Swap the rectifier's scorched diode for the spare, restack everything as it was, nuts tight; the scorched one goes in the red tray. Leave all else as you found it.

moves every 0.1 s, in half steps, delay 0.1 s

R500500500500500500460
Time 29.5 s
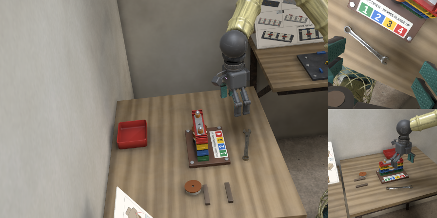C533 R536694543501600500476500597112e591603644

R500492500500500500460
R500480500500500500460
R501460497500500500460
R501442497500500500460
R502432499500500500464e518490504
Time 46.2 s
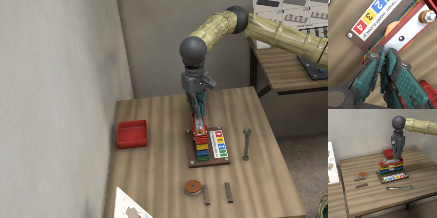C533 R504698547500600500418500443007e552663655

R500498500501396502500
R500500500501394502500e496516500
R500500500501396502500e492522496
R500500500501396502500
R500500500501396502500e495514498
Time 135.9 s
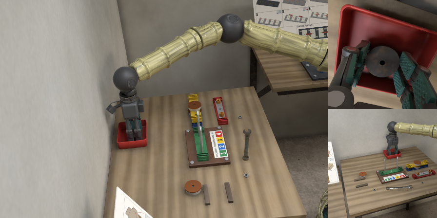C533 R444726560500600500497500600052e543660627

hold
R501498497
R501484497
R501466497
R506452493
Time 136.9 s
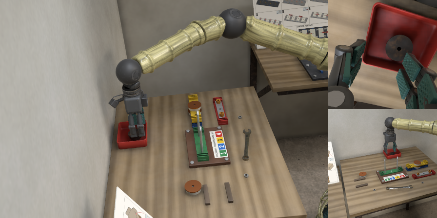C533 R450715550500600500498500600064e545654624

R564498406499502498500e502482470
R564498406499504498500e500484466
R564500406e501484463
R564500406500502500500e500484460
R565500406500502500500e501484455
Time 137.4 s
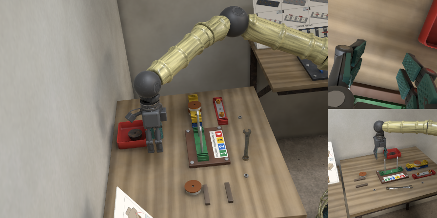C533 R467714525500600500501500600064e546649616

R564500406499502498500e501486451
R564500406497502499500e502488448
R564502406498504501500e502490446
R559508412e501492444
R554514421499502498500e502494446
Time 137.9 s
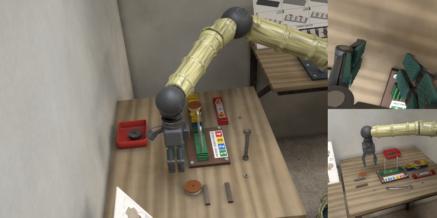C533 R485715499500600500503500600064e546645602

R542516440e500500460
R526512461e499504475
R511506483
R504502494
hold
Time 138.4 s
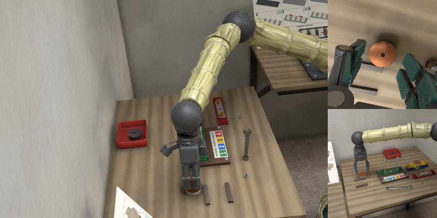C533 R494718485500600500504500600064e546644592

hold
R501508502
R501520504
R501530502
R501536502
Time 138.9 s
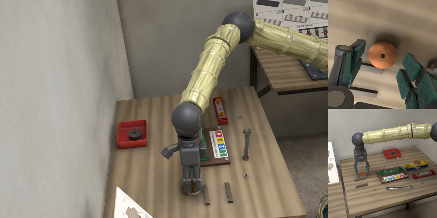C533 R495721486500600500504500600064e546645592

R502530499e492516503
R502520499
R500510500
hold
hold
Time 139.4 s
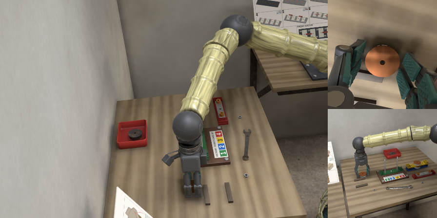C533 R495727486500600500504500600064e545648593

R500498500500500500460
R502498499500500500460
R502500499500500500460
R500500500500500500490
R500500500500500500490
R500500500501500502490
hold
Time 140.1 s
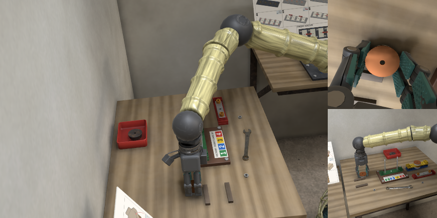C533 R495727486500600500504500600051e545648593

hold
hold
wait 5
R498486501
R500466504500496500500
R506442521500472500500e506486528
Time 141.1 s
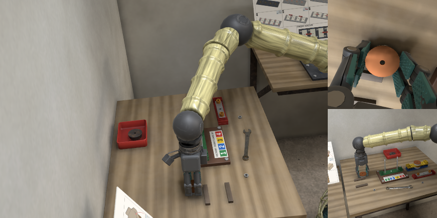C533 R494726486500600500504500600051e545647593

R511426543500446500500e506486551
R511418558500430500500e508484563
R512412562502422499500e511482564
R514410561502418499500e512484562
R515414563502418499500e514486561
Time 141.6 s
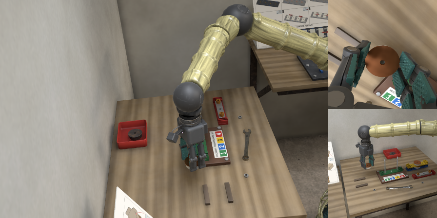C533 R497706497499600500456500590051e547642606

R513422570502416499500e513494565
R514432578502414499500e514498572
R519456591502414499500e515510586
R520482599502418499500e514522597
R519498597502424499500e513530593
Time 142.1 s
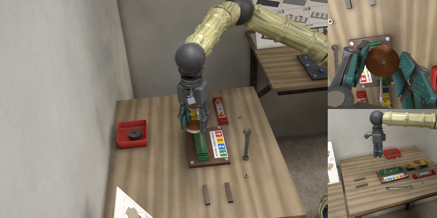C533 R501688517499600500405500531051e551641626

R516506584502430499500e513530581
R511516553502444499500
R505524526502462499500
R502518506502480499500
R502506499
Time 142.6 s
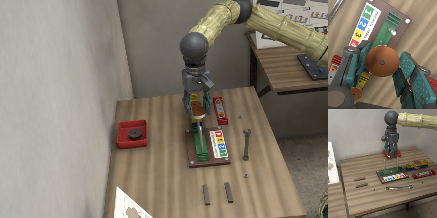C533 R504690536500600500403500474051e554648644

hold
hold
R501514497
R501530497
R500554500e493528509
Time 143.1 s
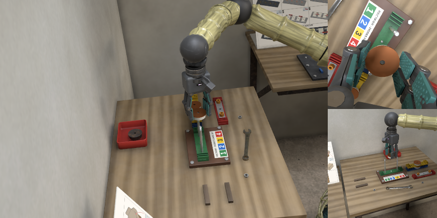C533 R504692536500600500404500471051e553649644

R500574500e489538510
R500584500e489538510
R500580500e491534510
R502562499
R500544500
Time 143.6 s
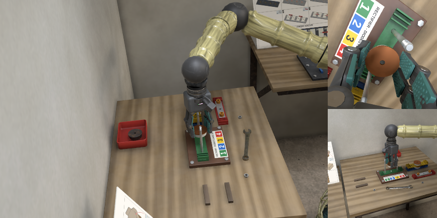C533 R504712536500600501404500471051e551658646

R502526499
R502518499
R502514499
R502514499
hold
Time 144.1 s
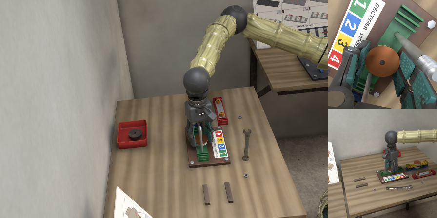C533 R504720536500600500404500471051e550660647

hold
R499502498500500500511
hold
hold
hold
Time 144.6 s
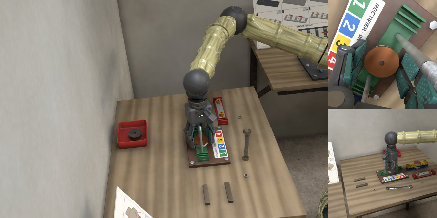C533 R504722536500600500404500471062e550661646

R500496500
R500482500e501500502
R502464499
R502448499
R502438499
